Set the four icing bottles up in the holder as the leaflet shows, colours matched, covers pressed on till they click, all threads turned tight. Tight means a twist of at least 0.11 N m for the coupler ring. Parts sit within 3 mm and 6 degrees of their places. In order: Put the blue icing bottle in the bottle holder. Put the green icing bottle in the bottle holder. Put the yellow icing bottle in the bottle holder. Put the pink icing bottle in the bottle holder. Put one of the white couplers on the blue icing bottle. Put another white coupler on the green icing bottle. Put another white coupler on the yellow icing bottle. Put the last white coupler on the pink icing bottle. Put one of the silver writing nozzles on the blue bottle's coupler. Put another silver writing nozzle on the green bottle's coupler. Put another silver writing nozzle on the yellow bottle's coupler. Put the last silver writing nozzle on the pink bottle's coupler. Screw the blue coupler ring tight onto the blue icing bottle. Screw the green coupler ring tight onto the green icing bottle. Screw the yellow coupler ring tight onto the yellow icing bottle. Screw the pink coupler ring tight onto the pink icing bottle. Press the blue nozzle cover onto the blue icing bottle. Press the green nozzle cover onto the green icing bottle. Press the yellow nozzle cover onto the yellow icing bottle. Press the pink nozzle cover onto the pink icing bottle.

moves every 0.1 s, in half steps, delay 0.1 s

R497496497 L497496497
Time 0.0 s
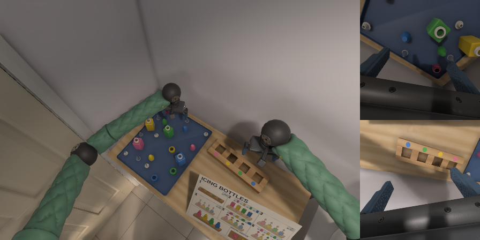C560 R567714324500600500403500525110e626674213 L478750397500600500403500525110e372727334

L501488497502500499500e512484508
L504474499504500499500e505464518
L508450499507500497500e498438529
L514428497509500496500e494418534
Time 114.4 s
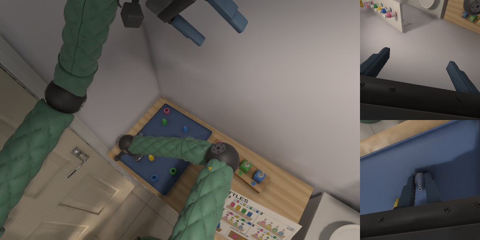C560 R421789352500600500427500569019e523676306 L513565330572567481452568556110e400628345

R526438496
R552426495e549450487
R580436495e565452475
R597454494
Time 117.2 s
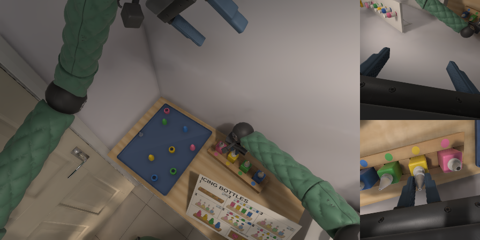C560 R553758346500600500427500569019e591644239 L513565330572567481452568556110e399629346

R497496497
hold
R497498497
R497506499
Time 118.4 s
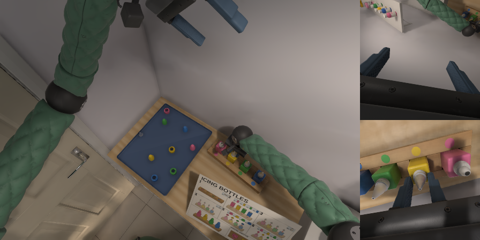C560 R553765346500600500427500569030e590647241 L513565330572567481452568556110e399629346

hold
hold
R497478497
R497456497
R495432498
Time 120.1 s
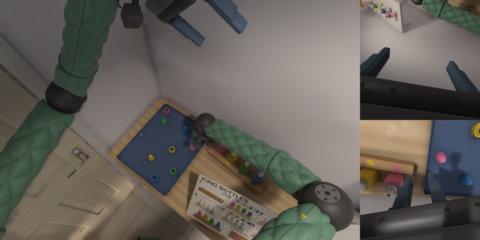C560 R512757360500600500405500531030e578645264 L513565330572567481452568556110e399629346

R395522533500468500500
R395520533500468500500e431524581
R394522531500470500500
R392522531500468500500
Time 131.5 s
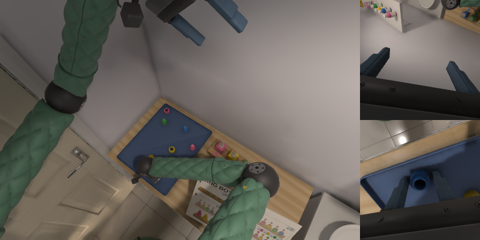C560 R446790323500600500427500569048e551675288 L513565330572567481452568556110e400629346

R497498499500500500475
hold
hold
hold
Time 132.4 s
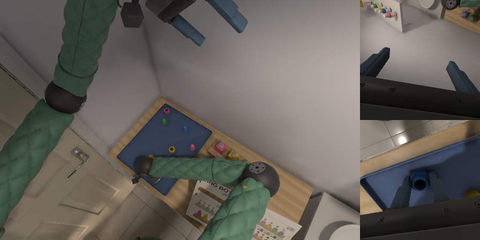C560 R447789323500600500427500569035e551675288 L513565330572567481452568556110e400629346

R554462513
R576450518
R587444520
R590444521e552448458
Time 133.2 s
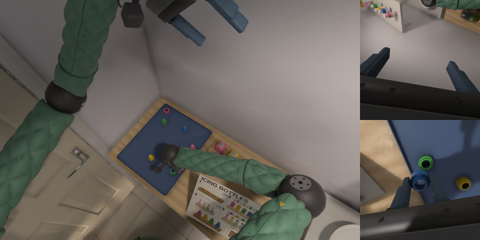C560 R479771331500600500427500569035e571657272 L514565330572567481452568556110e399629346

R592442520
R589444519
R593446518e531464453
R595450512
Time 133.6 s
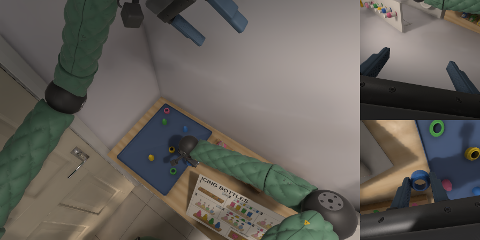C560 R498759335499600500427500569035e580649259 L514565330572567481452568556110e399629346

R598456505
R600464497
R604470492
R602478482e523490444
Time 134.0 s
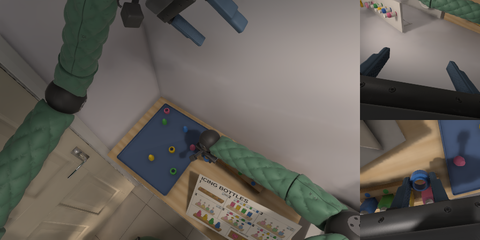C560 R520751336499600500427500569035e588642246 L513565330572567481452568556110e399629346

R604488474
R606492469
R598498466
R601496467
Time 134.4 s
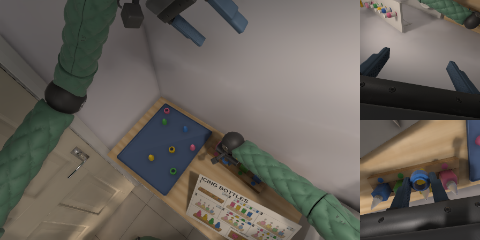C560 R542749331499600500427500569035e594640230 L514565329572567481452568556110e399629346

R605496466e514498447
R602496464
R599496468
R598498466
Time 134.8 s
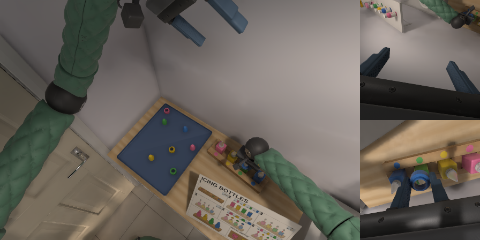C560 R564749324500600500427500569035e598640215 L514565330572567481452568556110e399629346

R583504472
R566508476
R544512485e500504504
R522512491e498504516
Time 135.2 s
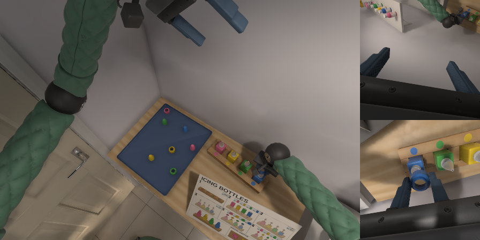C560 R581752318499600500427500569035e599641205 L514565329572567481452568556110e399629346

R507506497e498502518
hold
hold
hold
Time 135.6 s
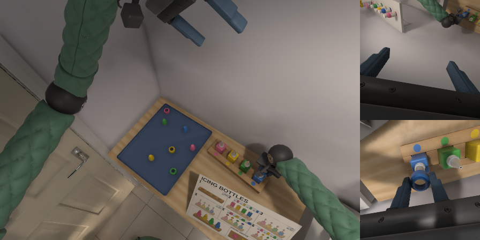C560 R582753318500600500427500569035e599641205 L513565330572567481452568556110e399629346

hold
hold
R497510499
R497524499
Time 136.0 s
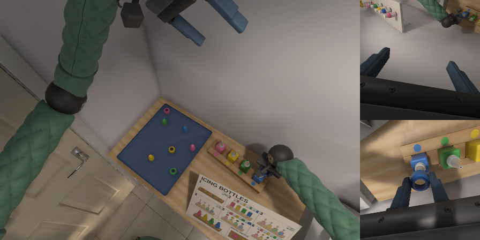C560 R583753318500600500427500569035e599641205 L514565329572567481452568556110e399629346

R497538499
R497540499
R497532499502504499500
R497524497502508499500
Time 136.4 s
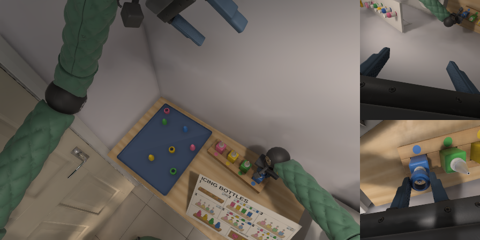C560 R583761318500600500427500569035e599643208 L513565330572567481452568556110e399629346

R497514497500514500500
R497508497500518500500
R497506499500522500500
R497506499500522500500
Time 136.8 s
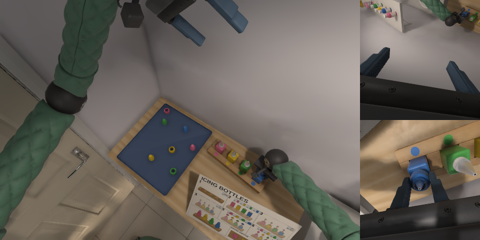C560 R582765318500600500435500576035e599645209 L513565329572567481452568556110e399629346

R497504499500518500500
R497502499500514500500
R497500499499508498500
hold
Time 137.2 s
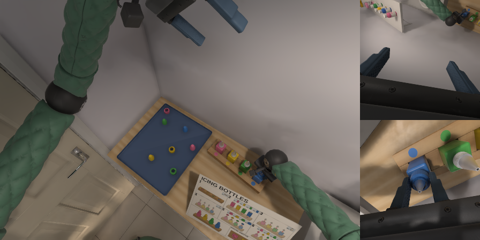C560 R582766318500600500445500584035e598646210 L513565330572567481452568556110e399629346

R497498497502502499500
hold
R497498499500500500500
R497498499e496498527
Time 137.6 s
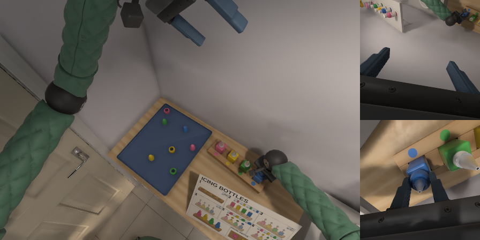C560 R582766318500600500446500584035e598646209 L513565330572567481452568556110e399629346

Re496500523
hold
hold
R497498497500522500500
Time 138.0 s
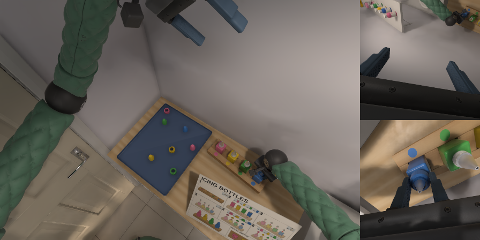C560 R583766319500600500446500584035e598645210 L513565330572567481452568556110e399629346

R497498497500548500500
R497498497500576500500
R497498497500596500500e496506523
R497498497500606500500
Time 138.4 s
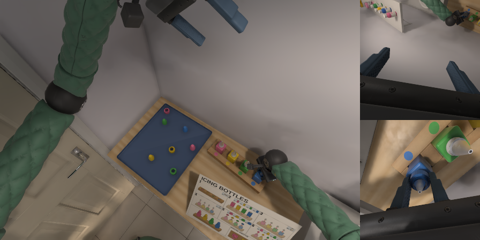C560 R583766319500600500483500599035e598645210 L514565330572567481452568556110e399629346

R497498497500608500500
R497498497500608500500
R499498496500606500500e496506523
R499498496500606500500
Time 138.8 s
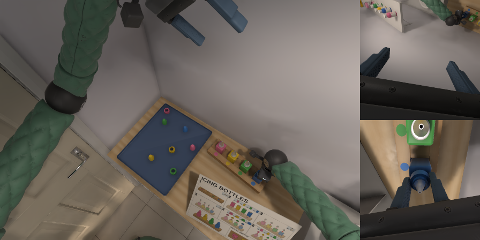C560 R582766319500600500558500582035e598646209 L513565330572567481452568556110e399629346

R497498497500606500500
R497498497500608500500
R497498497500608500500e496508523
R497498497498608501500
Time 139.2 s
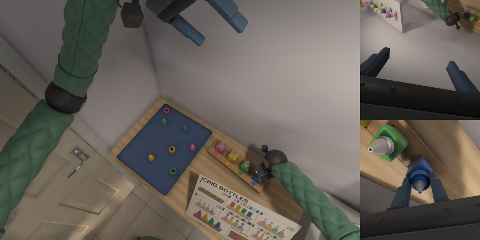C560 R583766319500600501598500519035e598646209 L513565330572567481452568556110e399629346

R497498497498608501500
R497498497500606500500
R496498495500608500500e497504520
R496498495500606500500
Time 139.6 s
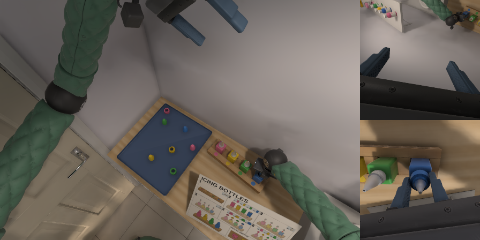C560 R583767319501600500583500445035e598647209 L513565330572567481452568556110e399629346

R497500497501608502500
R497500499501608502500
R497500499500608500500e497508519
R497500497500606500500
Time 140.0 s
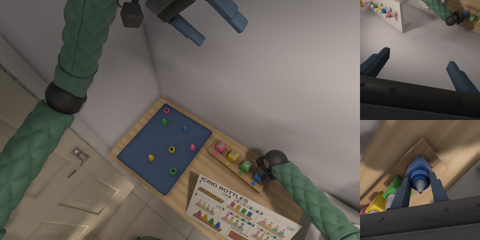C560 R583767318500600500521500402035e599648208 L513565329572567481452568556110e399629346

R497500497500606500500
R497500499500592500500e496504523
R497500499500574500500
R497498499500554500500
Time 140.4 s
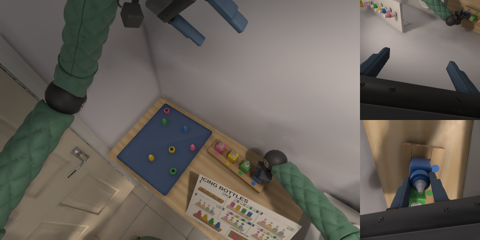C560 R583767318500600500453500411035e598648209 L513565330572567481452568556110e399629346

R497498497500538500511
R497498497500518500500
hold
R497496499
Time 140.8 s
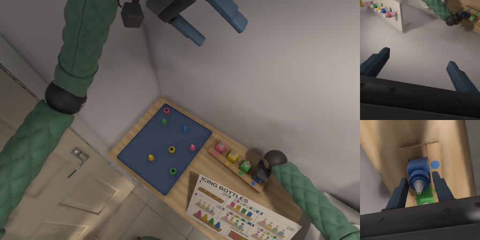C560 R583767318500600500434500425046e598648209 L514565330572567481452568556110e399629346

R497496499500496500500
R497496499500478500500
R497496497500452500500
R497496497500422500500
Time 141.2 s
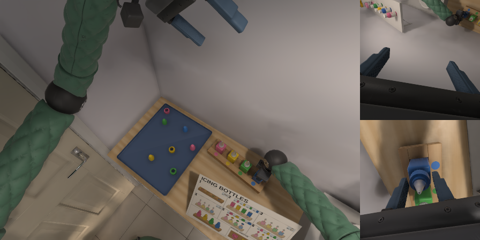C560 R583767318500600500443500418046e598648209 L513565330572567481452568556110e399629346

R497496499500400500500e496504523
R497496499500390500500
R497496499502386499500
R497496497501386497500e497502520
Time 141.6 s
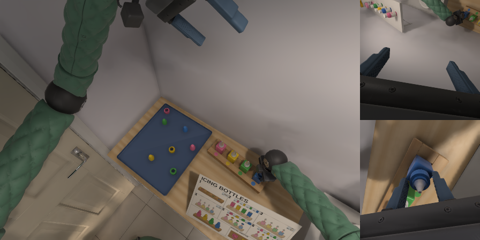C560 R583767318500600500510500401046e598648209 L514565330572567481452568556110e399629346

R497496497499384498500
R497494499500384500500
R499496498500384500500e496504523
R497496499500386500500
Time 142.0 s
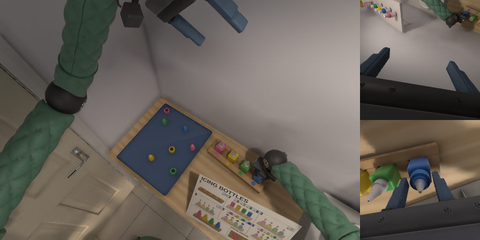C560 R583767318500600500581500441046e598647209 L513565330572567481452568556110e399629346

R497496499500388500500
R497498497500386500500e497500520
R497496497500386500500
R497494499500386500500
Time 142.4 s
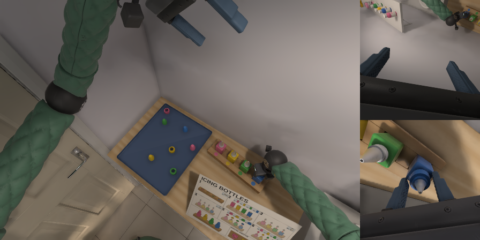C560 R582767318500600500598500518046e598646210 L513565330572567481452568556110e399629346

R497496497500384500500e497504519
R497496497500386500500
R497496499500388500500
R497498499500386500500e496504523
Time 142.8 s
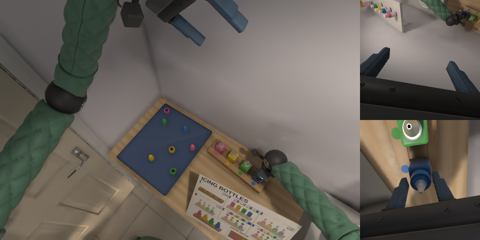C560 R582767318500600500553500585046e598646210 L513565330572567481452568556110e399629346

R497496499502390499500
R497494499502402499500
R499496496499422498500e496504523
R497496497499446498500
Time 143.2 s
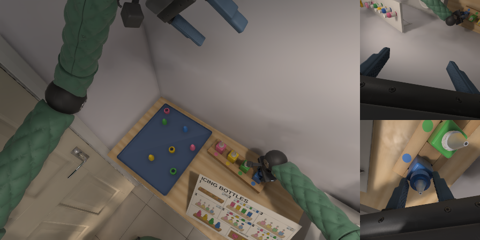C560 R582767318500600501484499599046e598646210 L513565330572567481452568556110e399629346

R497496499500466500478
R497496497500484500500
R497496499500492500500
hold
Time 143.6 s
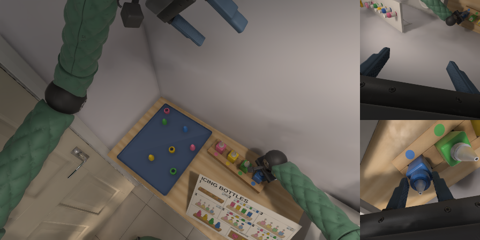C560 R582767318500600500462500593036e598645210 L513565330572567481452568556110e399629346

hold
hold
hold
R497496497500524500500
R497496497500550500500
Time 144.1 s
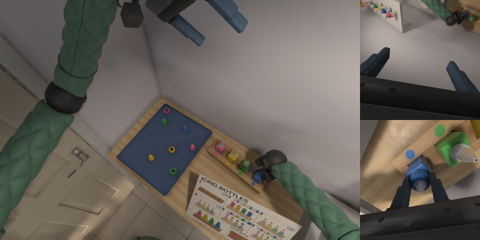C560 R582767318500600500463500593035e598645210 L513565330572567481452568556110e399629346

R497496497500580500500e496504523
R497498497500600500500
R497498499500610500500
R499498496500612500500
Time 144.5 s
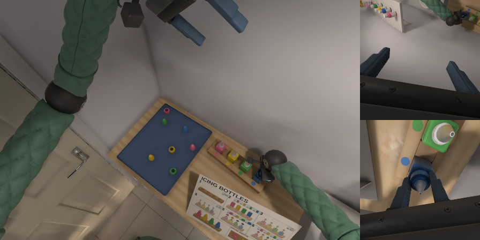C560 R582767319500600500523500597035e598645210 L513565330572567481452568556110e399629346

R499498496500614500500e498506516
R499498496500614500500
R497498497500614500500
R497498497500616500500e497504519
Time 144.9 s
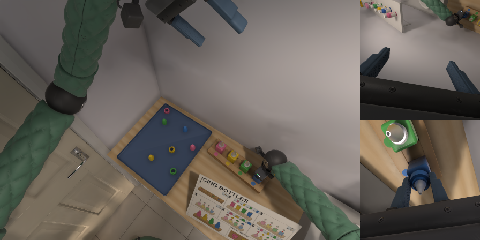C560 R582767319500600500587500550035e598646210 L513565330572567481452568556110e399629346

R497498497500612500500
R497498497500612500500
R497498497498614501500
R497498497498614501500e497508519
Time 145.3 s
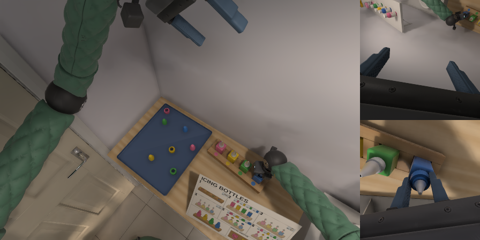C560 R582767318500600501596500471035e598647209 L513565330572567481452568556110e399629346

R497498497500614500500
R497498497500614500500e496506523
R497498497500616500500
R497498499500616500500
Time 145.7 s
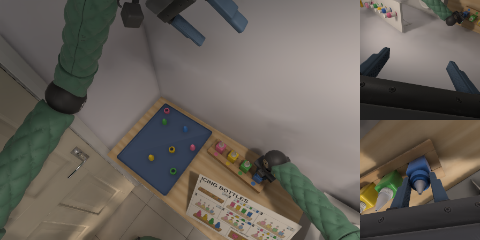C560 R582767318500600500544500410035e598647209 L513565330572567481452568556110e399629346

R497498499500614500500e497510519
R497498499500612500500
R497498497500594500500
R497498497500576500500e496506523
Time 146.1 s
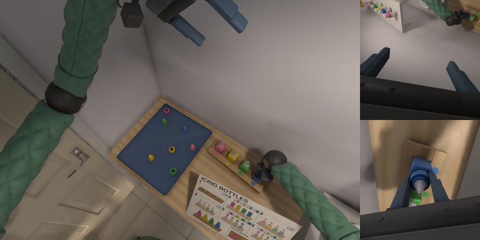C560 R582767318500600500466500406035e598648209 L513565330572567481452568556110e399629346

R497498497500556500500
R497498499500536500511
R497498499500518500500
hold
